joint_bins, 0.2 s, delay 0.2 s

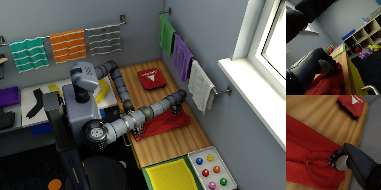R joints 82 -17 -111 8 121 -73 -63, 648 31 832, -4 -37 -93, 8 93 -37, 0, tips 17 40 125, 22 52 126, 6 49 126, -13 47 122, -28 49 109. L joints 67 42 -113 117 50 14 5, 336 -53 831, 3 -68 -73, -4 73 -68, 0, tips 13 -50 123, 22 -49 125, 3 -53 127, -12 -47 122, -28 -49 110. Torso joints 647. Base. Camera 30 -1132 2397, 21 65 -73, 95 -32 -1

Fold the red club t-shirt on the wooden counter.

132 140 129 151 130 138 137 1 128 128 128 128 128 128 128 128 128 128 128 128 128 128 128 126 131 125 124 121 146 129 0 128 128 128 128 128 128 128 128 128 128 128 128 128 128 128 130 128 128 128
